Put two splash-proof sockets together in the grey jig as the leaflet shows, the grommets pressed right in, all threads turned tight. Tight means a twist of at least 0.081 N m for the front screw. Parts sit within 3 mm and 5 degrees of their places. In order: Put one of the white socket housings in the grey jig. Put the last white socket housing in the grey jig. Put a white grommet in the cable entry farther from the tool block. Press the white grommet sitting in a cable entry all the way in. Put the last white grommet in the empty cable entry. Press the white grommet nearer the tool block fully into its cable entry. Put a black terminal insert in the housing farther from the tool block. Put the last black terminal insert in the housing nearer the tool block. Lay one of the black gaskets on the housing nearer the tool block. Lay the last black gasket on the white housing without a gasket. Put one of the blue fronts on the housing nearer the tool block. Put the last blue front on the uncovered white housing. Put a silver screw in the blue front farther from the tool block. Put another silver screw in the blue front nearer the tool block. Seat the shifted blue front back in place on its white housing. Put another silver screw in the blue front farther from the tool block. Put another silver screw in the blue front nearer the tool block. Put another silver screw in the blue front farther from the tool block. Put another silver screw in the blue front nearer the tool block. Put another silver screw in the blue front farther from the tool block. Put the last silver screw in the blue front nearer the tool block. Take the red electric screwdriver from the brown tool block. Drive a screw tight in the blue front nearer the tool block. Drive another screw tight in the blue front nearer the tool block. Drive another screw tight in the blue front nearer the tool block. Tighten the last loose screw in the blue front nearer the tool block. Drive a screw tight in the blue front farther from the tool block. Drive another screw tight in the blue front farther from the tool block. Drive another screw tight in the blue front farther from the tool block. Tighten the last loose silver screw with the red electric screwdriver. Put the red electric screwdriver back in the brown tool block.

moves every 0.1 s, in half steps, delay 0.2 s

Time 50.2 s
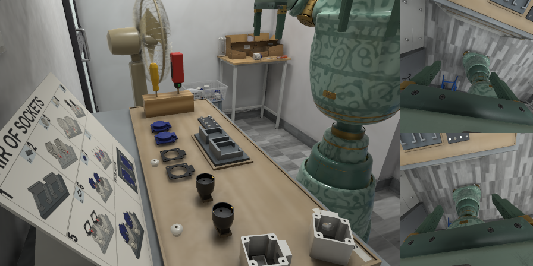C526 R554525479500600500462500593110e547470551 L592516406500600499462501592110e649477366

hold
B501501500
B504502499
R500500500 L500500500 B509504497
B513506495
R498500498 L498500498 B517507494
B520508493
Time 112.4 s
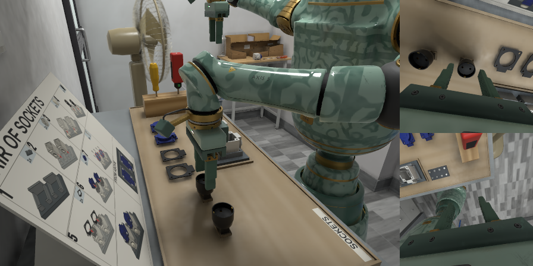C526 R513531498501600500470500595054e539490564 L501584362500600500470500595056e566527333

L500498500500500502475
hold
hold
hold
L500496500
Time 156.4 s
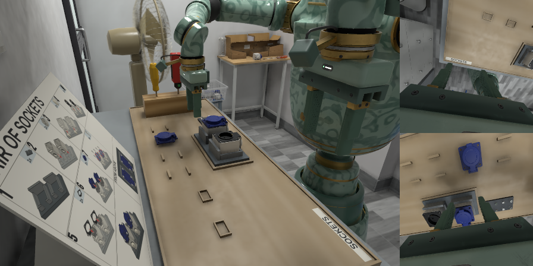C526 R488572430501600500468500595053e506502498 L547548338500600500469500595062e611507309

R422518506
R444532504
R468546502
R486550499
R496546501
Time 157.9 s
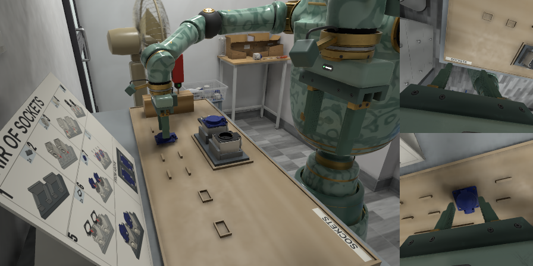C526 R469591431500600500470500595053e506515490 L547548338500600500469500595062e611507309

hold
hold
hold
R502498502500500500483
hold
hold
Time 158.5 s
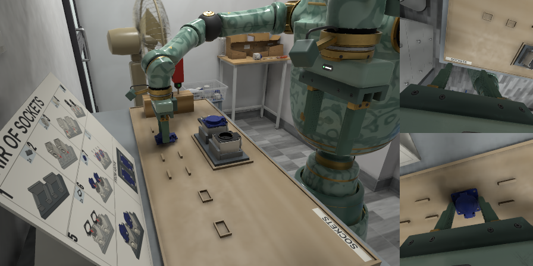C526 R469593431500600500470500595053e506516490 L547548338500600500469500595062e611507309

hold
R500488500
R500470500
R517456491
R546452471501500496500
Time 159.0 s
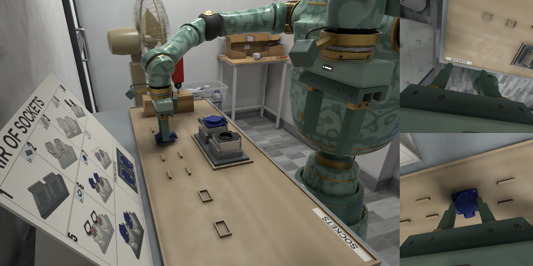C526 R469590431500600500470500595045e506514490 L547548338500600500469500595062e611507309

R569456455503500493500
R586462446503500491500
R591466443503500491500
R589470443503500491500
R589470443503500491500
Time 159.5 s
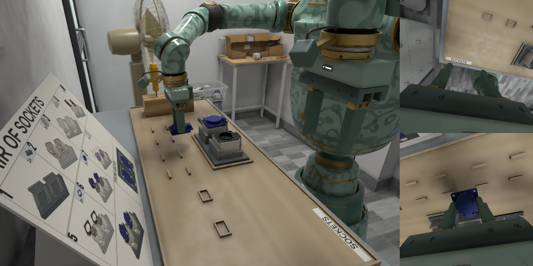C526 R487579420505600501470500595045e507507485 L547548338500600500469500595062e611507309

R590472445503500491500
R579474451503500493500e514498463
R558480463501500494500e511502470
R537488477
R515494491500500498500
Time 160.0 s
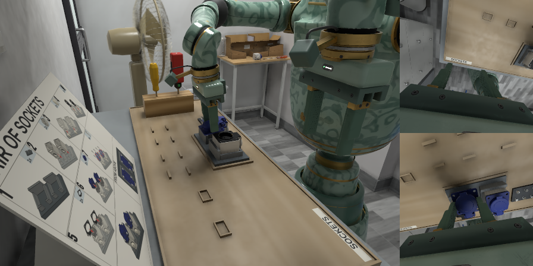C526 R507573407511599504470500595045e510505475 L547548338500600500469500595062e611506309

hold
hold
hold
R519518505
R534534510502502500500
R526530510
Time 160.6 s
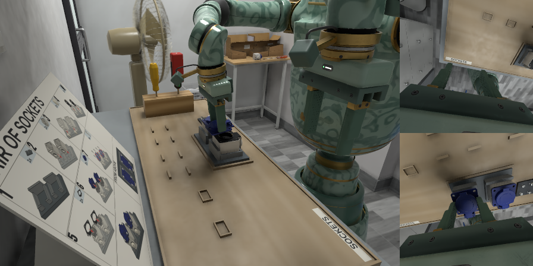C526 R509572405512599504470500595045e510505474 L547548338500600500469500595062e611507309

R511514504
hold
hold
R504500501
R507500503
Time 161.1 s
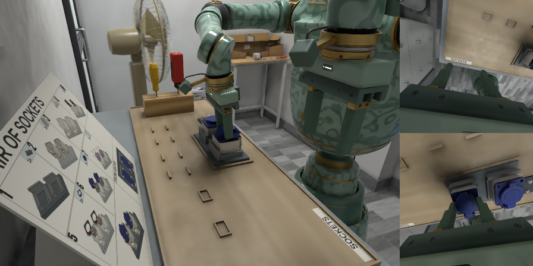C526 R514578407512599504471499596045e510508475 L547548338500600500469500595062e611507309

R507500503497500505500
R504500501496500509500
R500502502496500513500
R500504502496500513500
R498502500498500511500
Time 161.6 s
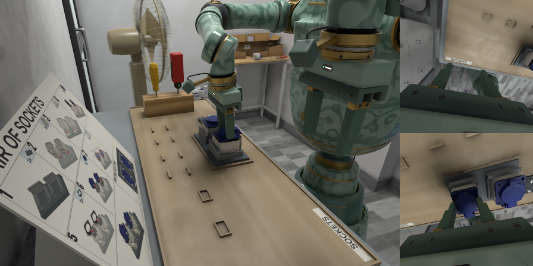C526 R515578407508600502471500596045e510507476 L547548338500600500469500595062e611507309

R498502500499500506500
hold
hold
hold
R500500500500500500510
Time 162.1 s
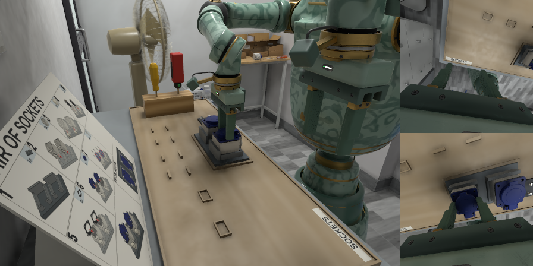C526 R514579407501600501471500596045e510507477 L547548338500600500469500595062e611507309

R500500500500500500508
hold
hold
R502490502
R502472502
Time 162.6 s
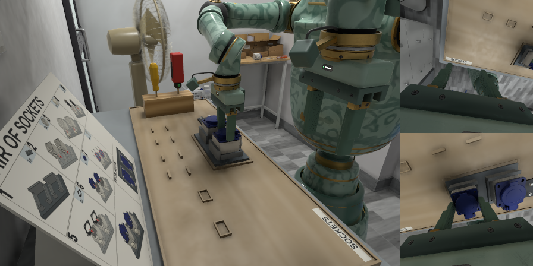C526 R514579407501600501471500596053e510507477 L547548338500600500469500595062e611507309

R496464521498492500500
R486468557498474502500
R475480590500460502500
R472492607500452500500
R471498611500450500464
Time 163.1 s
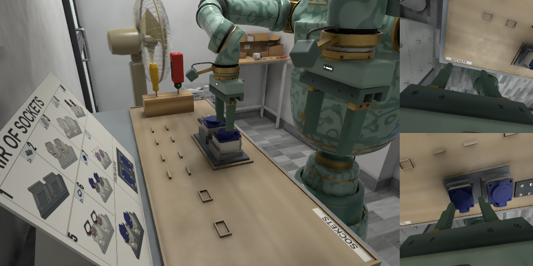C526 R512572415500600500459500591053e507501488 L547548338500600500469500595062e611507309

R471500611502450500500
R474508606502452500500
R476522594502458500500
R482542572502468502500
R489562541502482502500
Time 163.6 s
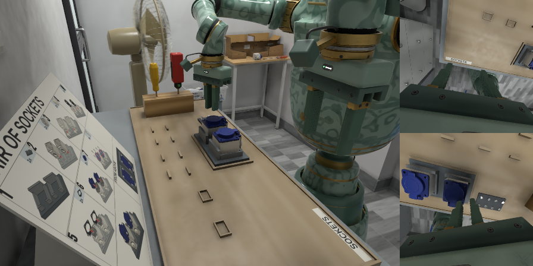C526 R505573443500600499424501565017e507498514 L547548338500600500469500595062e611507309

R495568517
R499560504500498500500
R500540502
R502518500
hold
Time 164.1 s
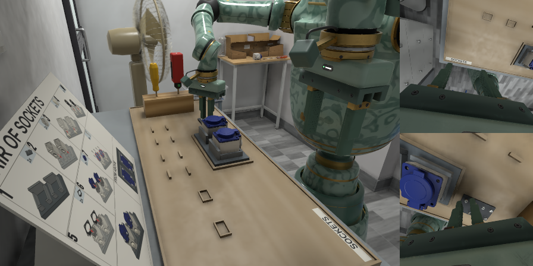C526 R503588450500600500417500556017e506505517 L547548338500600500469500595062e611507309

hold
R500498500
hold
hold
R500498500
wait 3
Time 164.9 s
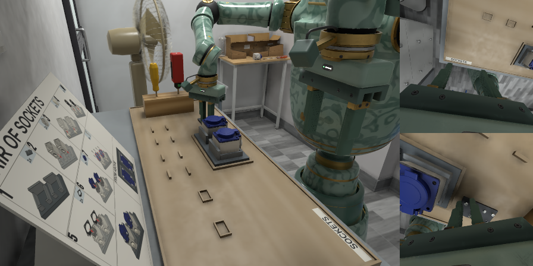C526 R503589450500600500417500556017e506506517 L547548338500600500469500595062e611507309

R504512501
R506524501
R504520501
hold
hold
R502500500500500500483
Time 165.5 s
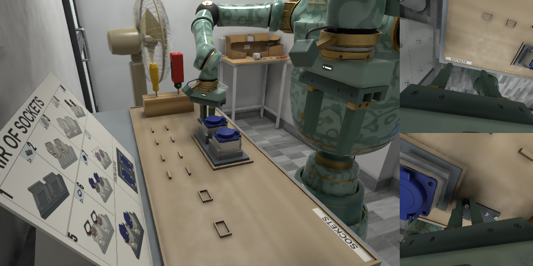C526 R504593450500600500417500556017e506508516 L547548338500600500469500595062e611507309

hold
hold
hold
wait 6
R502478502
R502452500
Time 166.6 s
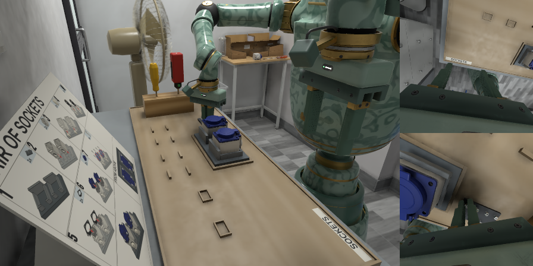C526 R504593450500600500417500556007e506508516 L547548338500600500469500595062e611507309

R503422495
R503408485
R505410460
R508426433
R512456410
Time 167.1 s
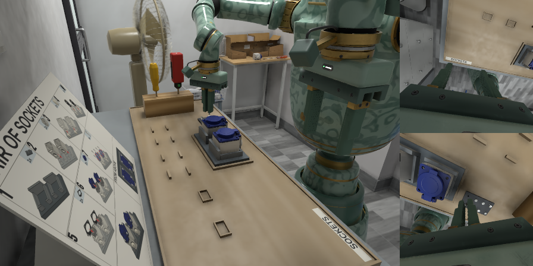C526 R505574446500600500417500556007e507497515 L547548338500600500469500595062e611506309

R513484394e496504397
R513498390e501514392
R513500390e509514393
R515500390498500500500e517514393
R513504394
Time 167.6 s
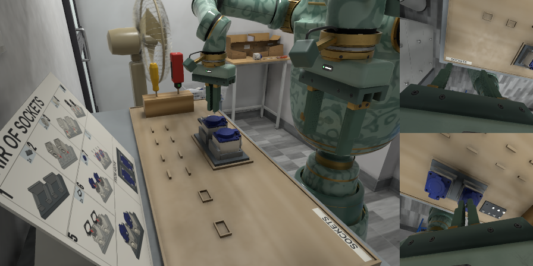C526 R507568420500600501417500556007e507496489 L547548338500600500469500595062e611506309

R510510411
R506514432
R505526460
R501534486
R500524498
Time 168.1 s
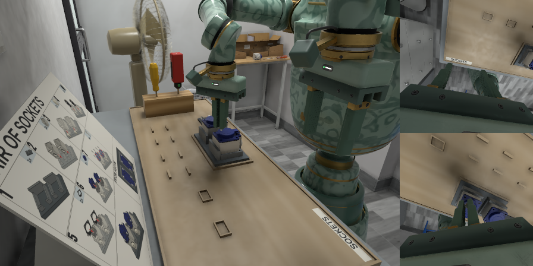C526 R510571399500600501417500556007e513500469 L547548338500600500469500595062e611506309

R498508500
hold
hold
R500504502
R498508502
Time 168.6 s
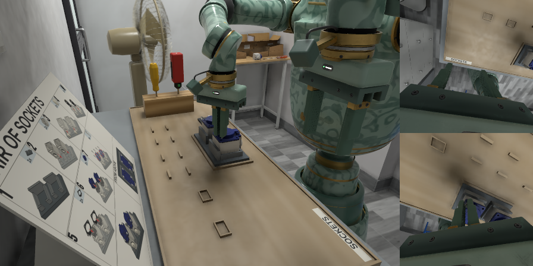C526 R510575398500600500417500556007e513503468 L547548338500600500469500595062e611506309

R498510502
R500510500
R500508500
R502508502
hold
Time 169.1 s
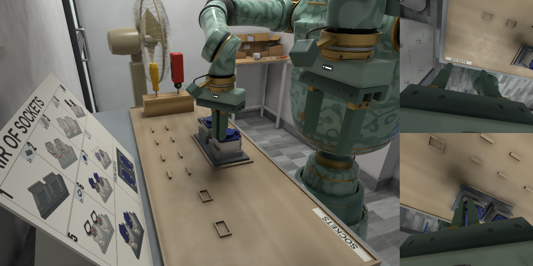C526 R509577398500600500417500556007e513504468 L547548338500600500469500595062e611506309

hold
R500506502
hold
hold
R500502502
R500498502
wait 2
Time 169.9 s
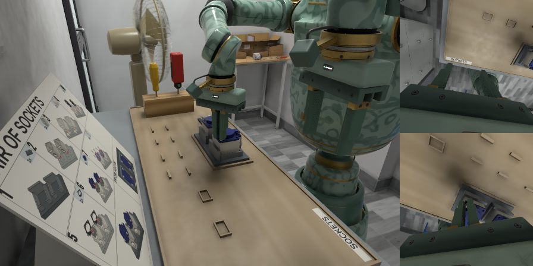C526 R509577399500600500417500556007e513504468 L547548338500600500469500595062e611507309

R500500502
R500502502
R500504502
R502504500
R500502500
hold
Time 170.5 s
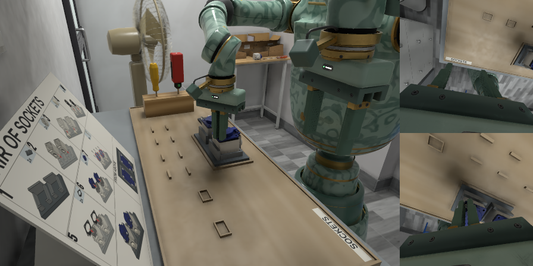C526 R510577399500600500417500556007e513504468 L547548338500600500469500595062e611506309

hold
R498500502500500500510
hold
R500500500
hold
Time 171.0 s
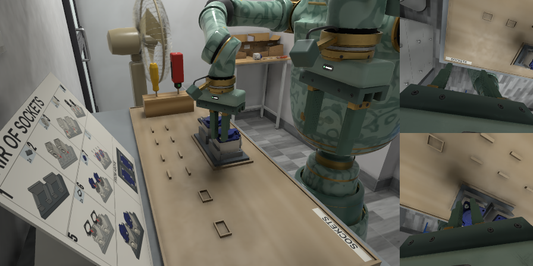C526 R509578399500600500417500556017e513504468 L547548338500600500469500595062e611506309

R502492500
R502478502
R502468522
R502470559
R502480589
